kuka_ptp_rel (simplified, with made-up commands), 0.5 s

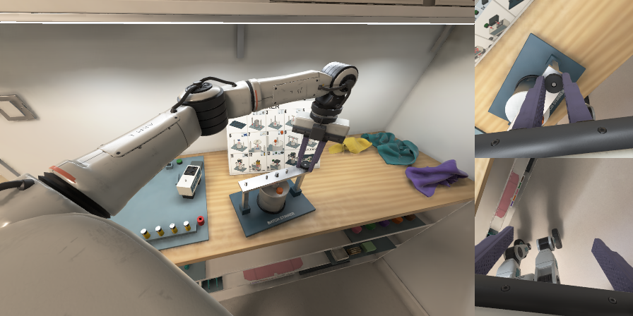R joints 116 62 -85 115 -66 109 -97, 360 -280 1129, 0 0 -100, -43 -90 0, 128. L joints 95 8 -86 52 -89 97 -131, 582 68 1012, -1 -1 -100, 8 -100 1, 27. Torso joints 384. Base. Head 33 40. Camera 141 46 1363, 64 42 -64, 54 -84 0

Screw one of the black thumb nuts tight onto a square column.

L: PTP_REL {A1 0.00, A2 0.42, A3 0.00, A4 1.08, A5 -0.17, A6 -0.26, A7 -0.71}
L: GRIP(45.1)
